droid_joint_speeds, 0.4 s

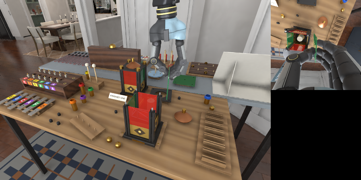R joints -6 24 -47 102 15 57 43, 601 -342 316, 1 -11 -99, 3 -99 11, 0, tips 0 -11 175, 30 9 178, 0 9 177, -30 9 177. Torso joints 481. Base. Camera 99 -362 541, 81 25 -53, 27 -96 -4

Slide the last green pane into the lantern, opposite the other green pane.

[-0.17, -0.06, -0.04, 0.25, -0.06, -0.16, 0.40, 1.00, 0.000, 0.000, 0.000, 0.000, 0.000, 0.000, 0.000, 0.000, 0.000, 0.000, 0.000, 0.000, -0.001, 0.000, 0.000, 0.000]
